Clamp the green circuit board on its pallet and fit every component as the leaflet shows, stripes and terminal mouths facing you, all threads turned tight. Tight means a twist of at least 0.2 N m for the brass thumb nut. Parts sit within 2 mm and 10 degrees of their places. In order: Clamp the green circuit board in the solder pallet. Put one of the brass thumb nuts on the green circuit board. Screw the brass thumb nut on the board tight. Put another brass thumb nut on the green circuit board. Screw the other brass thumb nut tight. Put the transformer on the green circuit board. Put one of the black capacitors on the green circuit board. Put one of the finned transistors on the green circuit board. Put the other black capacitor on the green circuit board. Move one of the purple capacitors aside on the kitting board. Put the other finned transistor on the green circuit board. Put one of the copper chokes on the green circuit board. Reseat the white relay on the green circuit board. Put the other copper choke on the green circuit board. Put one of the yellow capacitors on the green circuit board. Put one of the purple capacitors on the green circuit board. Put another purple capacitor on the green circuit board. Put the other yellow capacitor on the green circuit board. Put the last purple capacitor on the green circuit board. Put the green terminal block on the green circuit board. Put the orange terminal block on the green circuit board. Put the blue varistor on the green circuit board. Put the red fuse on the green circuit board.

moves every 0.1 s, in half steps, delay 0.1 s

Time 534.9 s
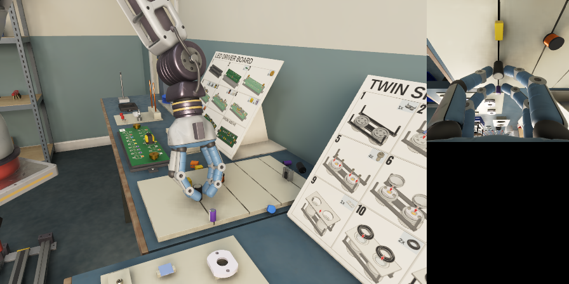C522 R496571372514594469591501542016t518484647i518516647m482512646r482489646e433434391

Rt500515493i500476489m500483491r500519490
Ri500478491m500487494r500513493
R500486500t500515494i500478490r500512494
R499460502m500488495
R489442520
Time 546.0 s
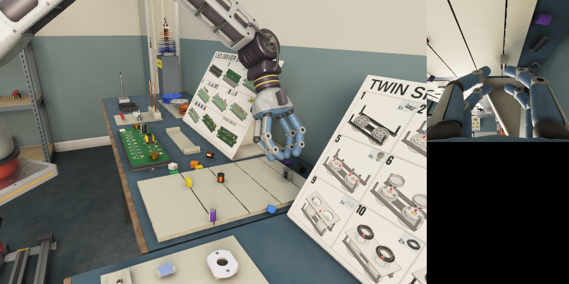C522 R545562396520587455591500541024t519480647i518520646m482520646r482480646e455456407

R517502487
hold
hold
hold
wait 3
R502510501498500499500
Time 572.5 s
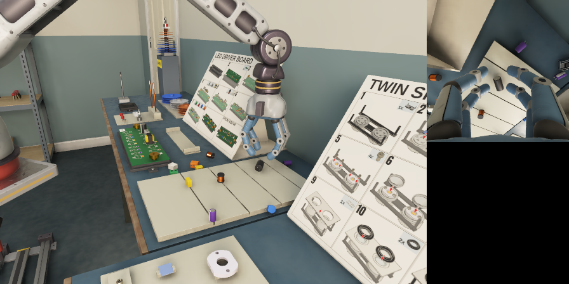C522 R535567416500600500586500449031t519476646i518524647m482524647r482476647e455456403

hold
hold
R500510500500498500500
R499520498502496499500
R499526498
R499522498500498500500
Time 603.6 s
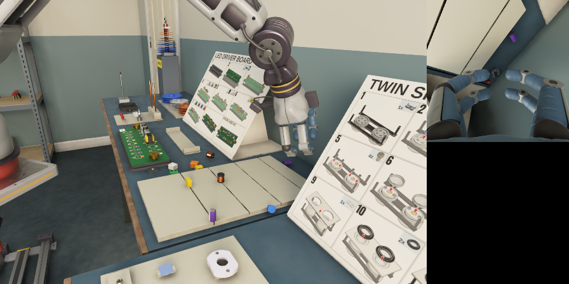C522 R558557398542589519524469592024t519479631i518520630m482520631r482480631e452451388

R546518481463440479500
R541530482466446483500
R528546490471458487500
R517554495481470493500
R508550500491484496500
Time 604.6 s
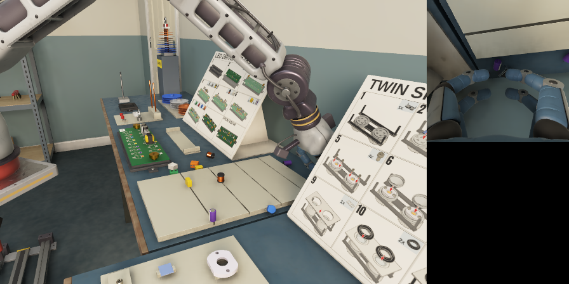C522 R569572394548587515470500595024t519479631i518520630m482520631r482480631e462464387

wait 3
R500502500
R500506500
R502510499
R502512499
R502512499
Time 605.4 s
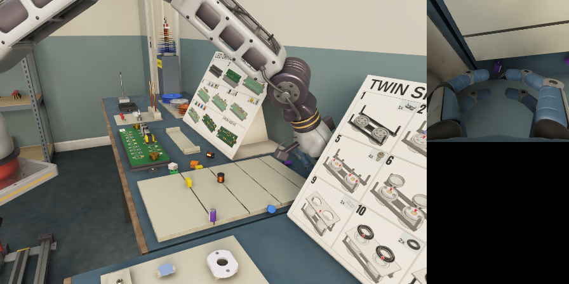C522 R570574394548587515470500596024t519479631i518520630m482520631r482480631e462465387

R500512500
R500512500
R500510500
R500510500
R500512500
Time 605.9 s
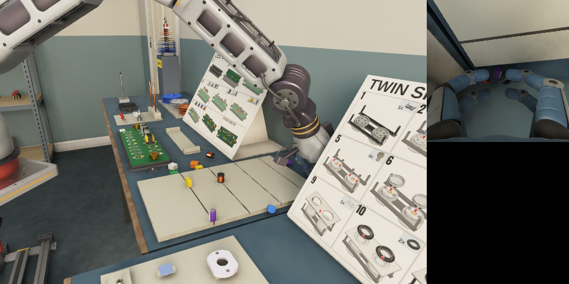C522 R570577394548586515470500596024t519479631i518520630m482520631r482480631e463467386

R500512500
R500508500
R500504500
R500504500
R500506500
R500500500
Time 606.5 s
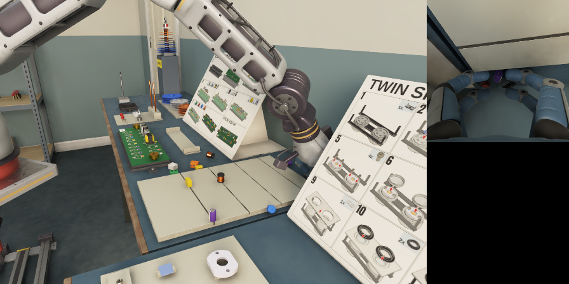C522 R570579394548587515470500596024t519480631i518520631m482520631r482480631e464468386

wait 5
Rt500502500i500499500m500499500r500501500
Rt500505500i500496500m500495500r500505500
Rt500506500i500495500
Ri500495500m500495500r500505500
Rt500503500i500495500m500495500r500505500
Rt500502500i500495500m500495500r500505500
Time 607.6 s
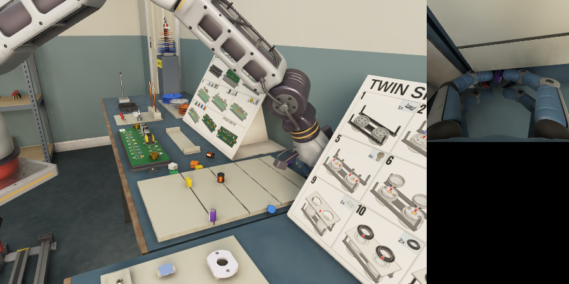C522 R570579394548587515470500596012t519486631i518514631m482514631r482486631e464468386

Rt500503500i500495500m500495500r500505500
Rt500499500i500500499m500495500r500505500
Ri500501500m500495500r500505500
Rm500495500r500505500
Rt500502499i500496499m500498499r500502499
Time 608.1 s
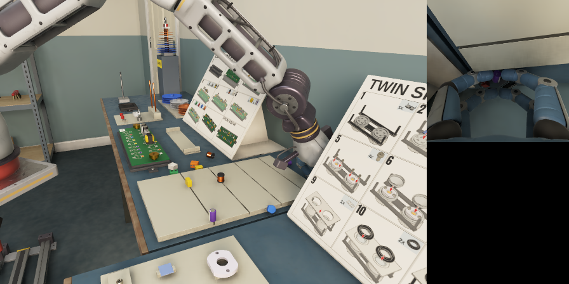C522 R570579394548587515470500596011t519486631i518513631m482507631r482493631e464468386

Rt500506498i500492497m500495496r500505496
hold
R500498500m500495497r500505497
R500496500i500493497
R500494500
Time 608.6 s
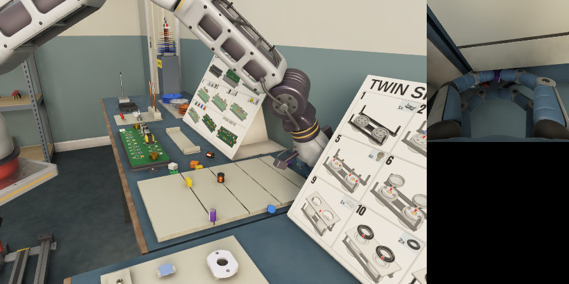C522 R570579394548587515470500596008t519487631i518511630m482506630r482494629e464468386

R500494500t500505497m500495497r500505497
hold
Rm500494497r500506497
Ri500493496
Rt500506496i500492496
hold
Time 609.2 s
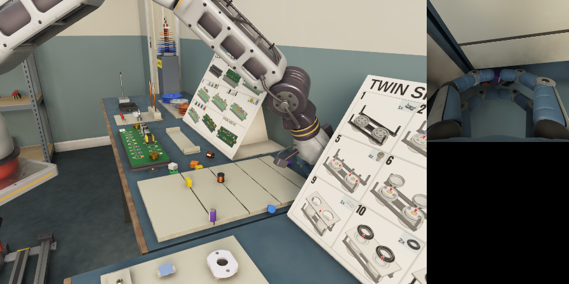C522 R570578394548587515470500596007t519488631i518511630m482506630r482494630e463467386

hold
R496478501500502500500m500493496
R489460505501506502500r500507496
R477460513502516508500
R464480519501524512500t500507496i500491496
R460490520501532512500
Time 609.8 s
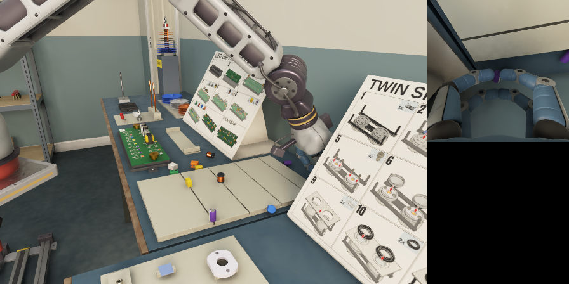C522 R566571395546588512478498598007t519488631i518511630m482506630r482494630e459461389

R460498520499536513500
R462502519499538513500m500492496r500508496
R461502517498538509500i500490495m500492495r500508495
R463502515497538505500
R463500517497536503500t499508495m500491495r500509495
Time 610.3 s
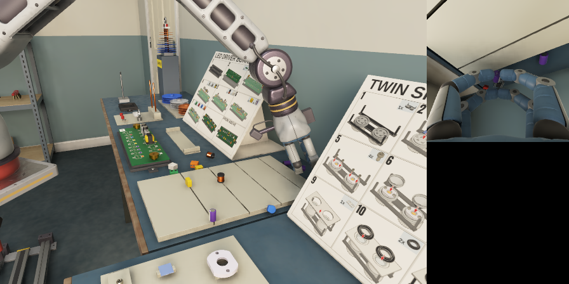C522 R555571399539592497511498599007t519488631i518511630m482506630r482494630e455455396

R465500516496536499500
R463498517495536497500
R461500517495536495500
R459500518495534491500
R462500519497530488500
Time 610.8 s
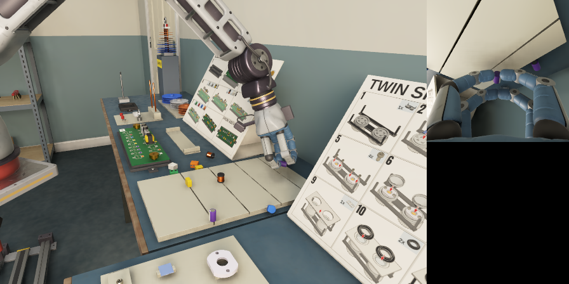C522 R545571403538591481541502591007t518488631i518511630m482506630r482494630e451451404

R462504519497526490500
R464506519498520492500
R468506518498516494500
R471508515499510496500
R475510513499506498500
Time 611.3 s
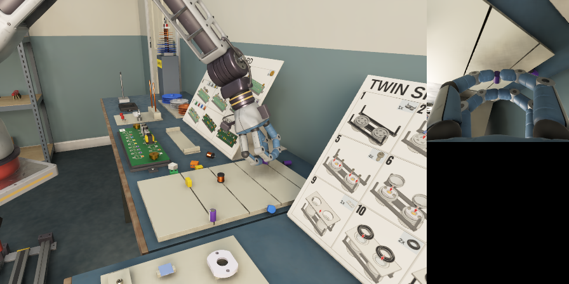C522 R536572408540587471558500581007t518488631i518511630m482506630r482494630e447448410

R484506509
hold
hold
hold
hold
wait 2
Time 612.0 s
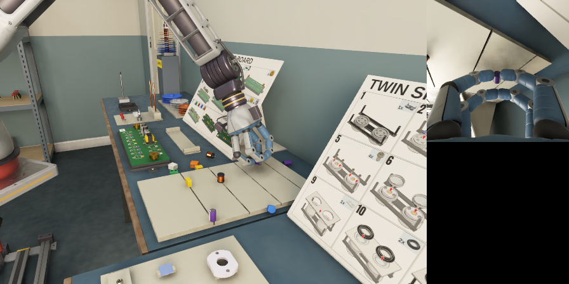C522 R533573409540587471559500580007t518488631i518511630m482506630r482494630e447448410

R500502500
R502508499
R502512499
R502512499
R500510500
R500508500
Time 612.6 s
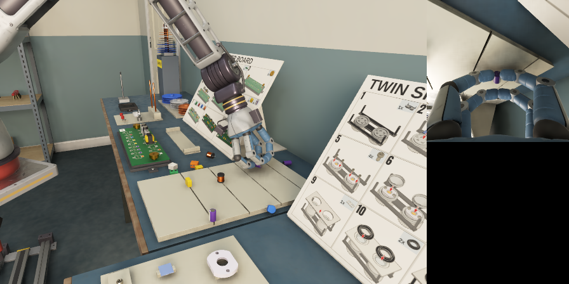C522 R533576409540587471559500580007t518488631i518511630m482506630r482494630e448450411

R500506500
R500506500
R500508500
R500500500
hold
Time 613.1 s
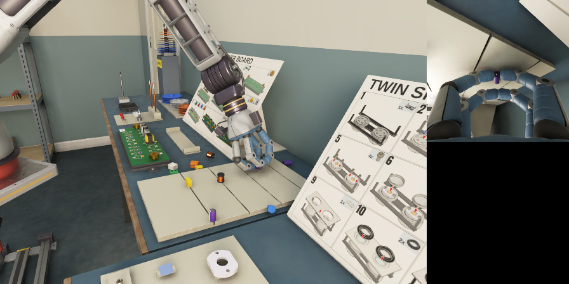C522 R533576409540587471559500580007t518488630i518511630m482506630r482494630e448450411

hold
Ri499490496
Ri499490496
Ri499490495
Rt500504498i499495498m500495498r500505498
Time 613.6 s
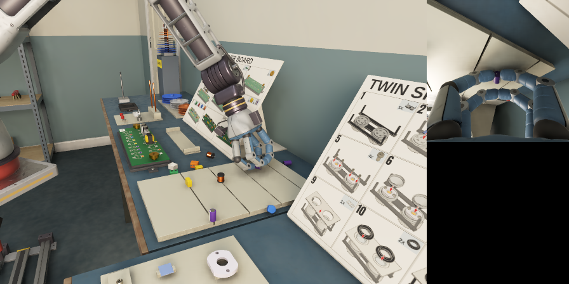C522 R533576409540587471559500580007t518488631i518511631m482506630r482494630e448450411

Rt500500499i500499500m500499500r500501500
Rt500499500i500501500m500501500r500499500
hold
Rt500499500i500501500m500501499r500499499
Rt500498500i500501500
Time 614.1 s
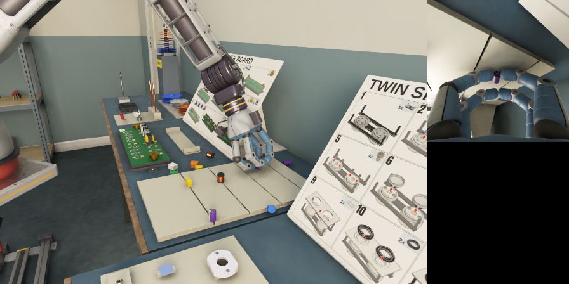C522 R533576409540587471559500580010t518486631i518513631m482507630r482493630e448450411

Rt500495500i500505500m500505500r500495500
Rt500493500i500508499m500509500r500491500
Rt501493501i500508500m500509501r500491501
Rt501495500i500504500
Ri500499500
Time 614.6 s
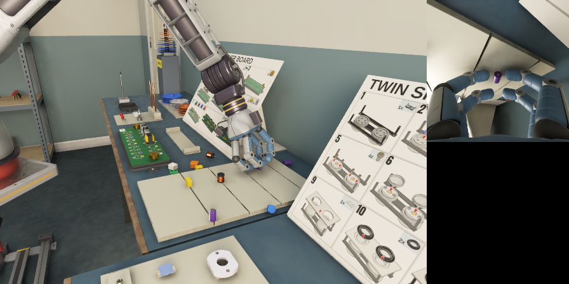C522 R533576409540587471559500580025t519479630i518520630m482516630r482484630e448450411

Rt500499500i500497500
hold
Rt500501500
R500490500t500502501
R500472500
R506454498t500503500
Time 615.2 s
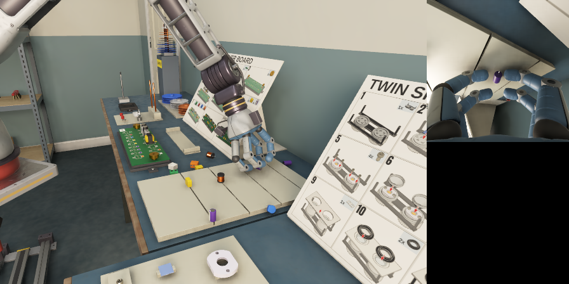C522 R533575409540587471559500580022t519479631i518518630m482517631r482483631e447448410

R517442495t500503500
R530448489
R544470485
R546496487
R537512490
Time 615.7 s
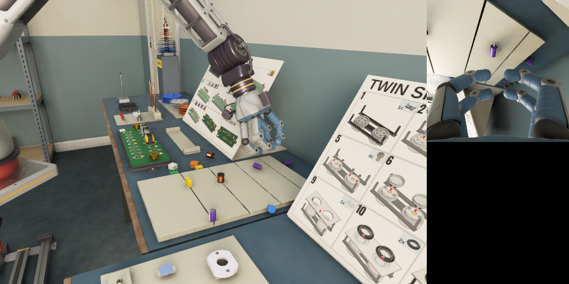C522 R539564407540587471559500580019t519482631i518517630m482517631r482483631e446446408

R521516494499500498500
R510510497
hold
hold
hold
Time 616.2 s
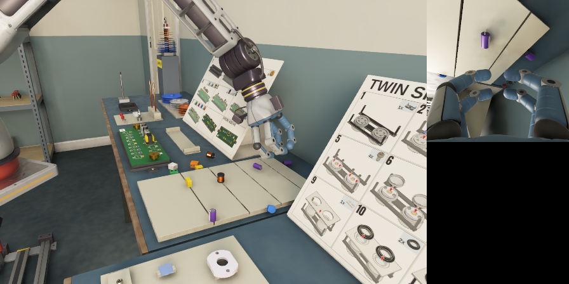C522 R545566406541587470559500580019t519483631i518517630m482517631r482483631e449450408

Rt500498502i500502502m500502502r500498502
Rt500487510i500514511m500514511r500486511
Rt500467517i500534518m500534517r500466517
Rt500455514i500543514m500544514r500456514
Rt500462505i500537505m500538505r500462505
Rt500476498i500525498m500525498r500475498
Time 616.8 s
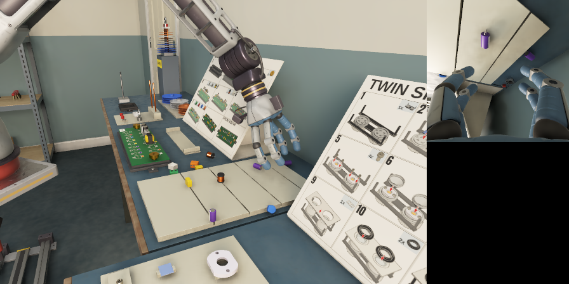C522 R545566406541587470559500580107t519437649i518561649m482561649r482439649e449450408

hold
Rm500506499r500494499
hold
Ri500501500
hold
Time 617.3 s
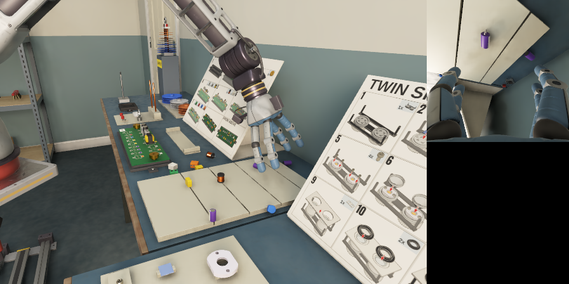C522 R544566406541587470559500580126t519426646i518573646m482574647r482426647e449450408

R497498497t500506500i500496500m500496500r500504500
R491496490t500510500i500492500m500493500r500507500
R486494481500498500500t500511500i500490500m500490500r500510500
R483494476t500510500i500490500m500490500r500510500
R481494470498494499500t500507500i500489500m500490499r500510499
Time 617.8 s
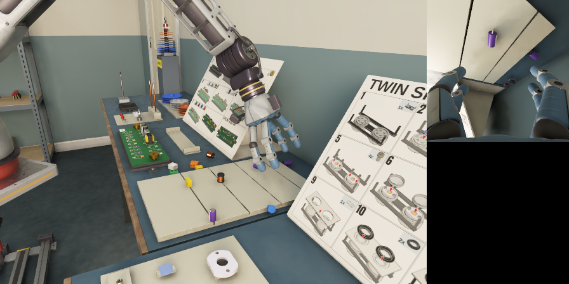C522 R542565402541586471559499581107t519439647i518563647m482563647r482437647e447447406

R482492466496490495500t500505500i500489500m500490499r500510499
R499492469496484493500t500504500i500489500m500490500r500510500
R526500482495480491500t500505500i500489500m500490500r500510500
R548506493495476489500t500506500i500489500m500489500r500511500
R556508499495476489500t500508500i500489500m500488500r500512500
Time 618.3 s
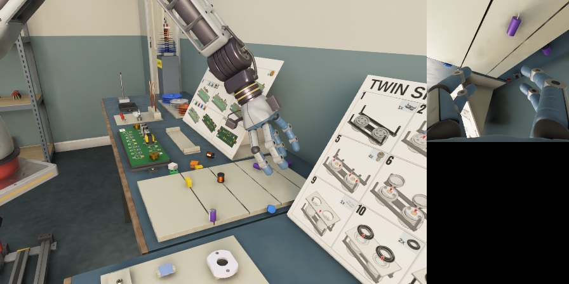C522 R546564396551582475545499589082t519448647i518546647m482547647r482453647e447446401

R555508503495476489500t500508500i500488500m500488500r500512500
R552506506495480491500t500508500i500488500m500488500r500512500
R547506505496484493500t500508500i500488500m500489500r500512500
R547506503496488493500t500508500i500489500m500489500r500512500
R542506503498492494500t500509500i500495500m500495500r500505500
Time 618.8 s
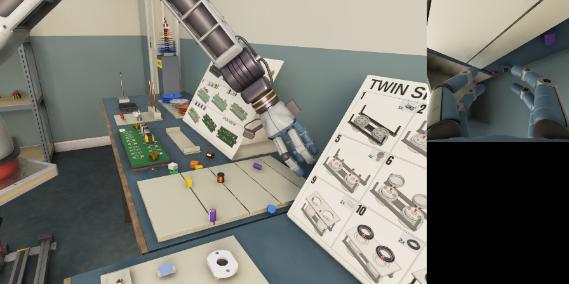C522 R559566398561577481530500595051t519461647i518528647m482530647r482471647e453453400

R536504502499496498500t500510500i500496500m500495500r500505500
R532504501t500511500m500496500r500503500
R530502502t500501500i500497500m500497500
R525502501t500504499i500491498m500491498r500509498
R521504500t500503500i500499500m500499500r500501500
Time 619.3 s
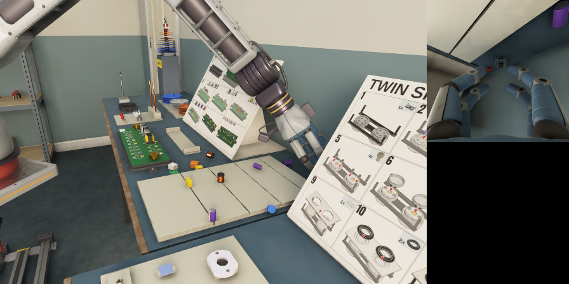C522 R568567398562577482528500596035t519471647i518522646m482523646r482477646e457458400

R519502501t500503500i500498500m500498500r500502500
R517502501t500506498i500494498m500493498r500506498
R511502501t500502500i500503500m500502500r500498500
Rr500496501
hold
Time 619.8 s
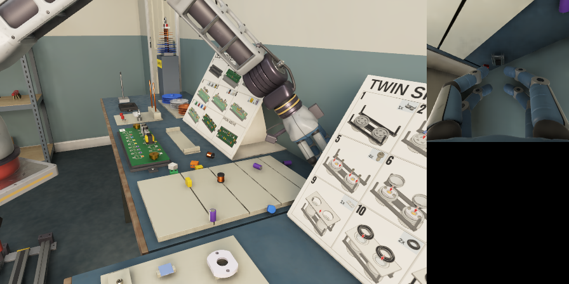C522 R571568399562577482528500596029t519476646i518521646m482521646r482479646e459461400

hold
hold
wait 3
R502510499500494500500
R504522499500490500500
R502528499
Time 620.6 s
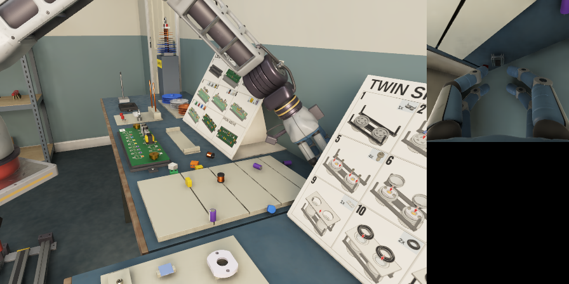C522 R571570398562577484525500597032t519476646i518524646m482523646r482476647e460462400

R501524502
R500518500
R502514499
R500510500
R500506500
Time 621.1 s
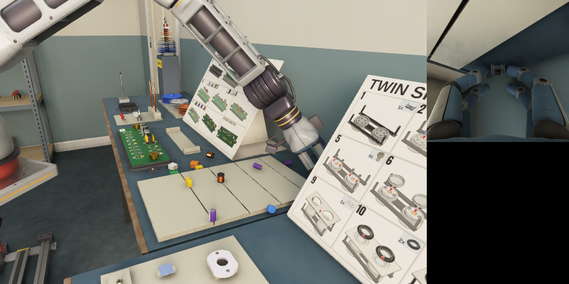C522 R572575399562577485524500597032t519476646i518524646m482523646r482476647e461464400

R500502500500498500500
hold
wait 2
Rt500503500i500497500m500498500r500504500
Rt500505500i500494500m500494500r500505500
Ri500496500m500496500r500505500
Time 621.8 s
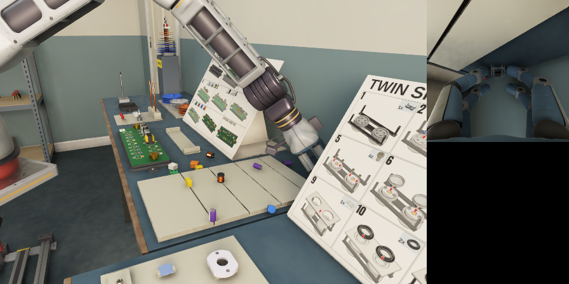C522 R572575399563577485523500597027t519479646i518521646m482522646r482479647e461465400

Rt500505500i500496500m500496500r500505500
Rt500505500i500496500m500496500r500505500
Rt499500500i500501500
Rt500502499i500498499m500499500r500502499
Rt500505498i500493497m500496498r500506497
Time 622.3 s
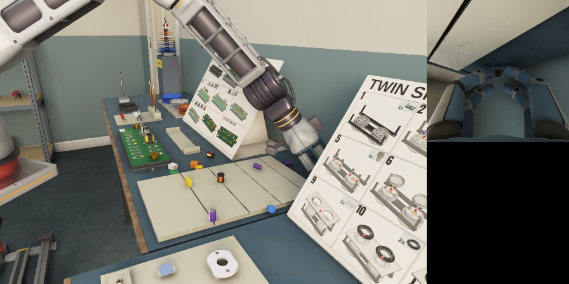C522 R572575399562577485523500597022t518481647i518520647m482516646r482485647e461464400

Rt500508497i500489496m500492497r500509496
Rt500506498i500491498m500495498r500506498
R498488499500502500500t500504499i500495499m500500501r500500501
R495466497t500503499m500503501r500497501
R479456493502516499500r500497501
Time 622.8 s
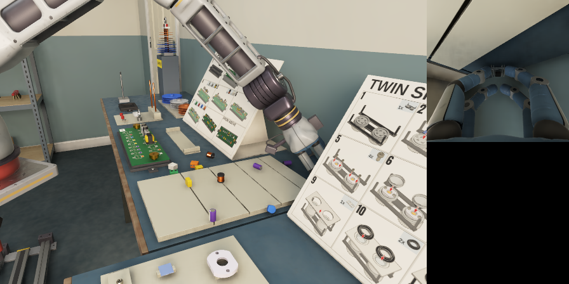C522 R571572398562577485524500597020t518482646i518519646m482512645r482490644e460463400

R454462484505540503500
R436478481505560505500
R431490478503570503500
R434502479501570502500
R438504480500566500500t500505498i500493498m500498499r500502499
